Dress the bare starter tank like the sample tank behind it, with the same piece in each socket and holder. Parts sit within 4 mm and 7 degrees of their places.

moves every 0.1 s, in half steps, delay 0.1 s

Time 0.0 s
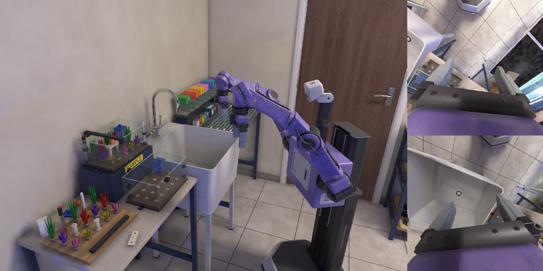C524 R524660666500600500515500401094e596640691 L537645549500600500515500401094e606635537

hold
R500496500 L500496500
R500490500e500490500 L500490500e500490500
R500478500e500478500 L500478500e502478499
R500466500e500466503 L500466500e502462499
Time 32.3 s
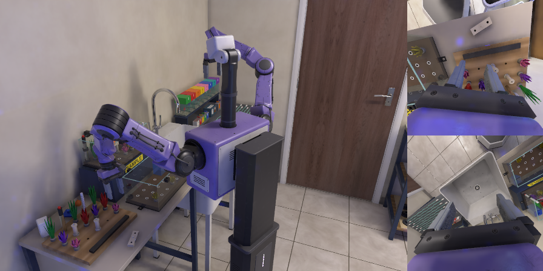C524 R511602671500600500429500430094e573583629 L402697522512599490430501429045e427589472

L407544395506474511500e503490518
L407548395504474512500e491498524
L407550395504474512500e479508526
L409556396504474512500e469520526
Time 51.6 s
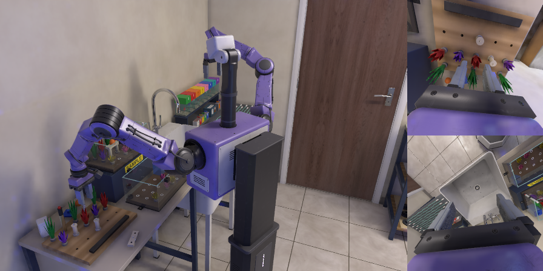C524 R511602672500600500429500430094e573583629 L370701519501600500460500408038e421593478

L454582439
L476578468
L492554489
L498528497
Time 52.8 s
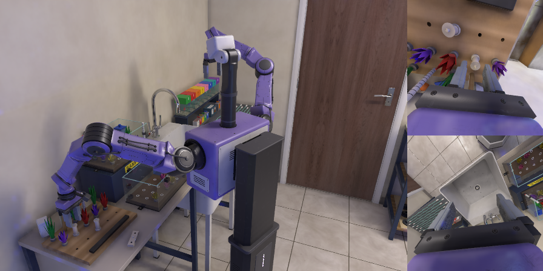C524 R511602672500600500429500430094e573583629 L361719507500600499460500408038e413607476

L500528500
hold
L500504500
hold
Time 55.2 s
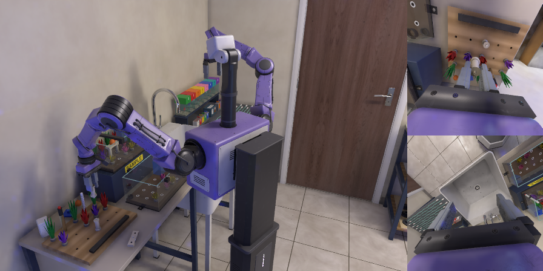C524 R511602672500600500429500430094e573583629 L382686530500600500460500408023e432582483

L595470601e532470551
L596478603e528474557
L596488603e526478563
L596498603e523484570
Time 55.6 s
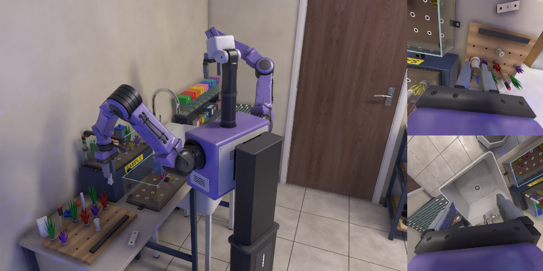C524 R511602672500600500429500430094e573583629 L396681545500600500460499408023e436578489

L596510603e521490577
L595522601e517496585
L592536598e515504592
L589554593e509512598
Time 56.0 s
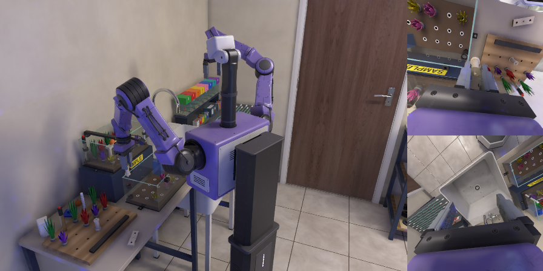C524 R511602672500600500429500430094e573583629 L411682561500600499460499408023e440575502

L581572587
L572592576
L561606564
L548620549
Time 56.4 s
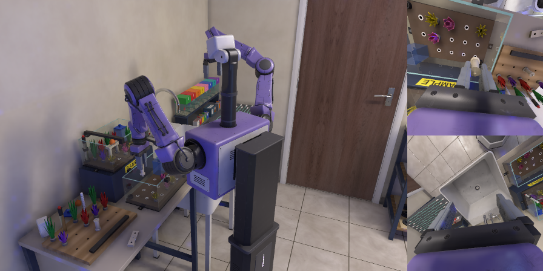C524 R511602672500600500429500430094e574583629 L425694577500600499460499408023e442580524

L534624535
L521614521
L513592510
L508558504
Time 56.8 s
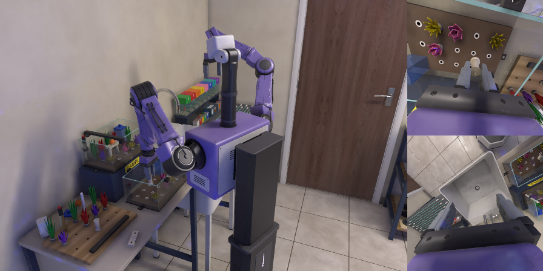C524 R511602672500600500429500430094e574583629 L431714583500600499460499408023e441590538

L504530502
hold
hold
hold
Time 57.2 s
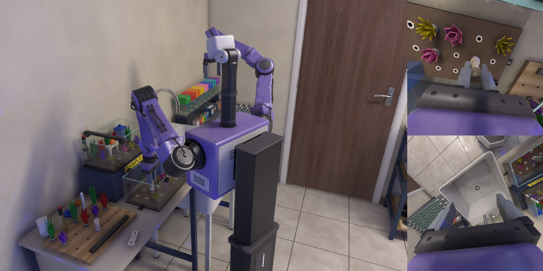C524 R511602672500600500429500430094e574583629 L431719583500600500460500408023e441592540

hold
L500502500
L500506500
L500508500
L500512500
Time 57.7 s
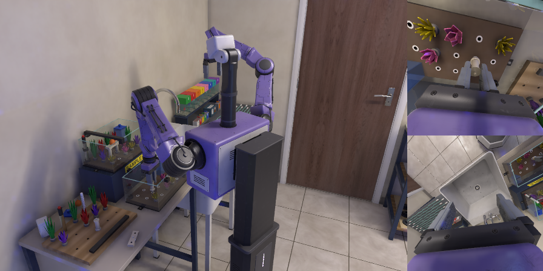C524 R511602672500600500429500430094e574583629 L431720583500600500460500408023e441593541

L500512500
L502514499
L500512500
L500512500
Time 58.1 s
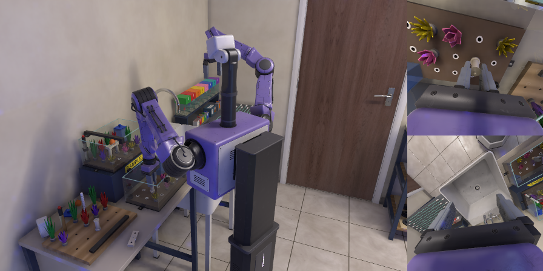C524 R511602672500600500429500430094e574583629 L431722583500600500460500408023e440594542

L500510500
hold
hold
hold
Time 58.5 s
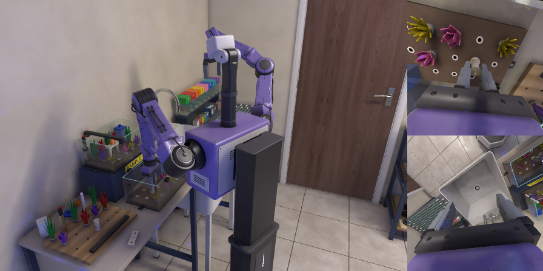C524 R511602672500600500429500430094e574583629 L431723583500600500460500408023e440595543

hold
L500500500500500500510
L500500500500500500507
hold
hold
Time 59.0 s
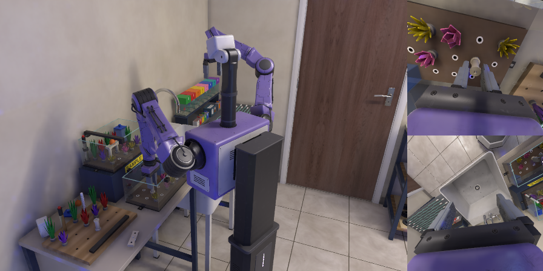C524 R511602672500600500429500430094e574583629 L431723583500600500460500408030e440595543

L500484500
L500456500e501472472
L495422494e503450448
L489392483e504434426
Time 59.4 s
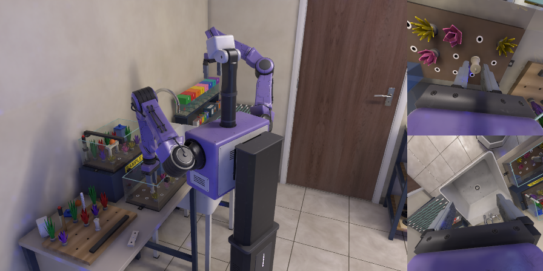C524 R511602672500600500429500430094e573583629 L431718583500600500460500408030e440592539

L476382465e503430408
L462388443
L445410421
L432438404
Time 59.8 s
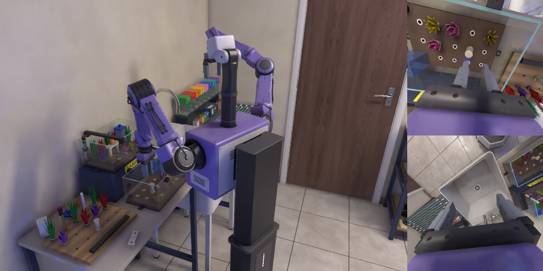C524 R511602672500600500429500430094e573583629 L426699575500600500460500408030e441580523

L423466392499500498503
L419488386
L416506383e466504413
L416520383e465512421
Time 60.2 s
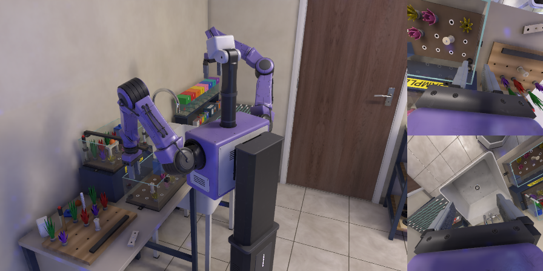C524 R511602672500600500429500430094e573583629 L413695558501600501460501408033e436578506

L417532385498500501503e461520429
L419540386e463524438
L421548386e461530442
L421554386e460536445
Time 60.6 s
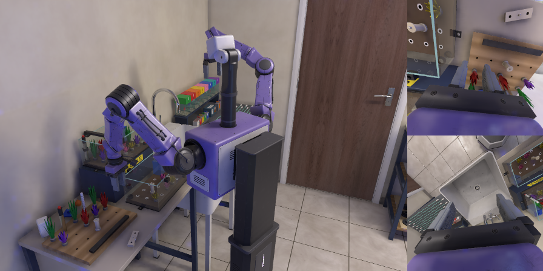C524 R511602672500600500429500430094e574583629 L399701539501600501460501408036e430582494

L423560388e458542449
L423564392e458548451
L433564402e460550457
L445560421e465548467
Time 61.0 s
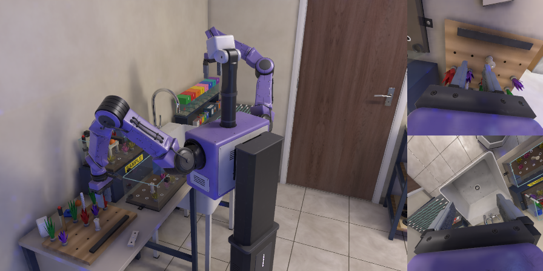C524 R511602672500600500429500430094e574583629 L387711522501600501460501408036e423589485

L462548443
hold
L492512486
L498502497498500501500
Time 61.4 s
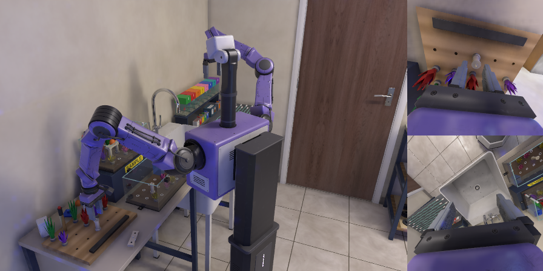C524 R511602672500600500429500430094e573583629 L382717515501600500460501408036e420594482

L499500498
hold
L499504498
L500518500
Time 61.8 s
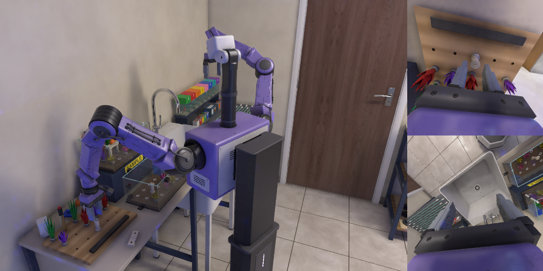C524 R511602672500600500429500430094e573583629 L382717515500600500460500408036e419594483

L500532500
L500542500
L500540500
L500528500
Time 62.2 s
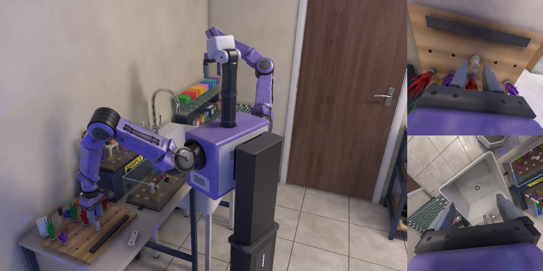C524 R511602672500600500429500430094e573583629 L382723515500600500460500408036e417597485

hold
hold
hold
L502500499500500500484
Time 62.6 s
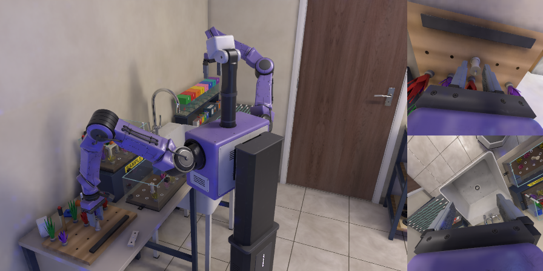C524 R511602672500600500429500430094e573583629 L382724515500600500460500408036e416598486

hold
hold
hold
L500496500
L500472500
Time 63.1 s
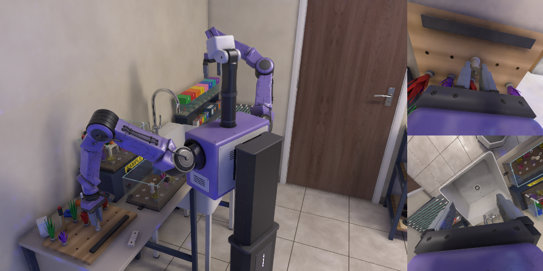C524 R511602672500600500429500430094e573583629 L382724515500600500460500408023e416598486

L502442503
L512412519e544448482
L525394536e554438489
L539392558e558436501
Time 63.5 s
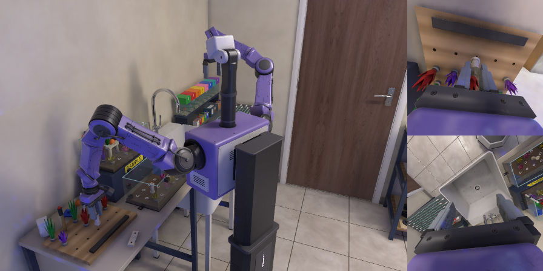C524 R511602672500600500429500430094e573583629 L383712517500600500460500408023e422591483

L550400572e556440515
L560412585e552448526
L563420593e550454532
L568430599e545460539
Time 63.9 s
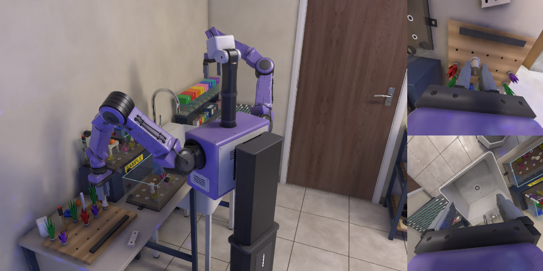C524 R511602672500600500429500430094e573583629 L392697530500600500460500408023e431581487

L570438602e540466543
L575446606
L575454609
L576464610
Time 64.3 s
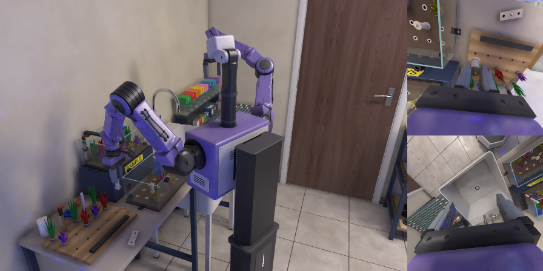C524 R511602672500600500429500430094e573583629 L402688545500600499460499408023e437577493

L577472615
L578482616e522496571
L580494615
L580508615
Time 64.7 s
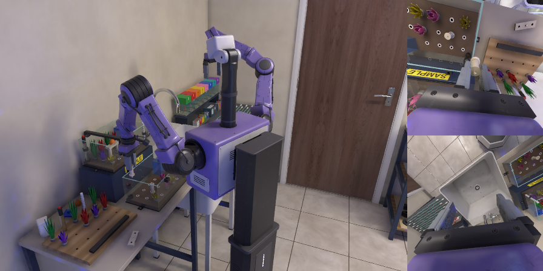C524 R511602672500600500429500430094e573583629 L417683566499600499460499408023e443574508

L579524614
L575544609
L570564602
L562586588
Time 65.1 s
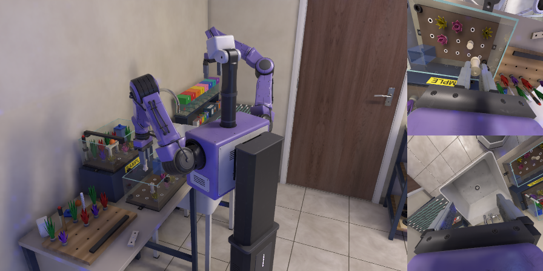C524 R511602672500600500429500430094e573583629 L429689584500600499460499408023e446578524

L551604574
L538618554e495570592
L527624539
L518614524
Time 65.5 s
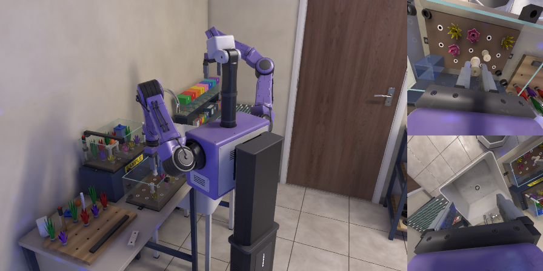C524 R511602672500600500429500430094e573583629 L436707594500600499460499408023e447589540

L510592513
L505558506
L501528502
L500510500
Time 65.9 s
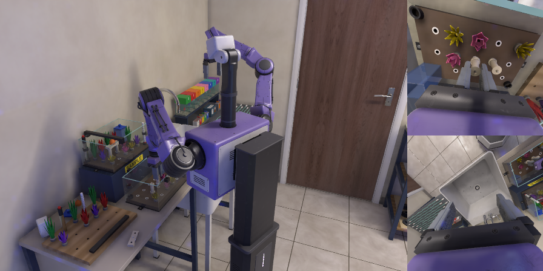C524 R511602672500600500429500430094e573583629 L437718595500600499460499408023e446595546

hold
hold
hold
L500502500
L498506501
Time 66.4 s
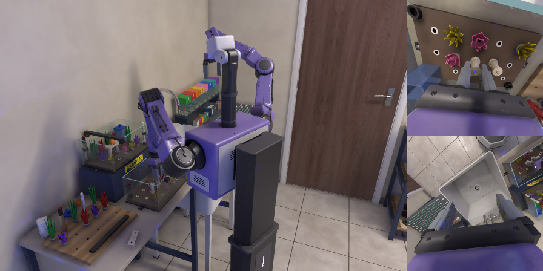C524 R511602672500600500429500430094e573583629 L437719595500600500460500408023e446596547

L497508502
L498512501
L498512501
L500514500
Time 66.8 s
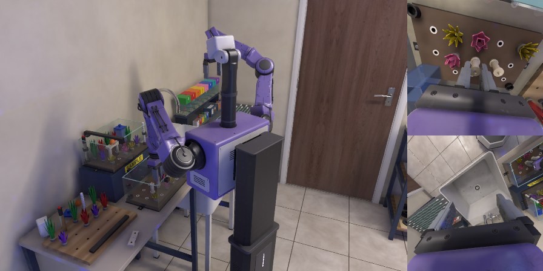C524 R511602672500600500429500430094e573583629 L437721596500600500460500408023e446598548

L500512500
L500514500
L499510498
hold
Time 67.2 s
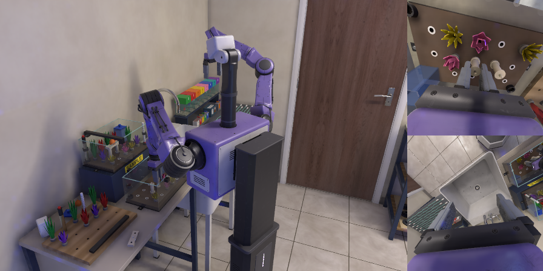C524 R511602672500600500429500430094e573583629 L437723596500600500460500408023e445599549

hold
hold
L500502500500500500510
L500500500500500500507
hold
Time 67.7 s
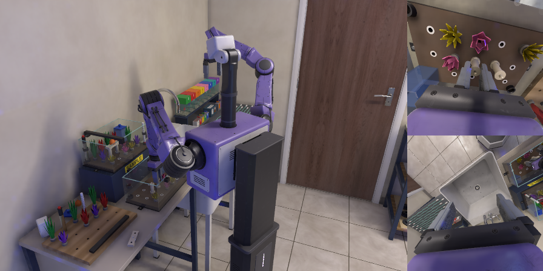C524 R511602672500600500429500430094e573583629 L437723596500600500460500408031e445599549

L500500500
L500484500500502500500
L499456498
L492426489500508500500
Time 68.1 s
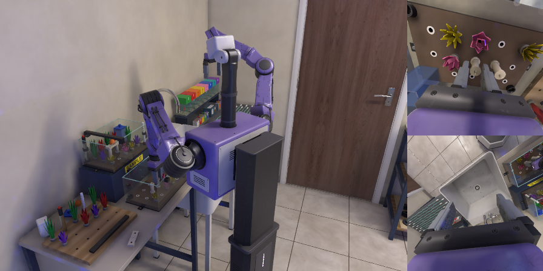C524 R511602672500600500429500430094e573583629 L437721596500600500460500409030e446598548

L478402471499516498500
L460398447499526498500
L442408426498532497500e455442394
L428426409498534497503
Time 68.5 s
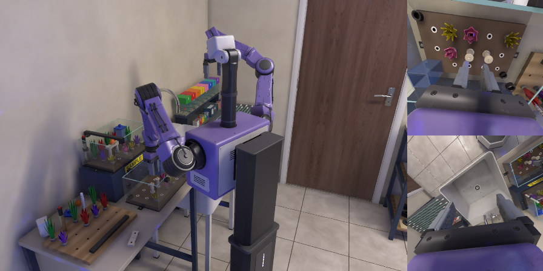C524 R511602672500600500429500430094e573583629 L431705589500600500449500414030e442587535

L421444399498536497500
L416458393498536497503
L414468390496536498500
L413476388496534498500
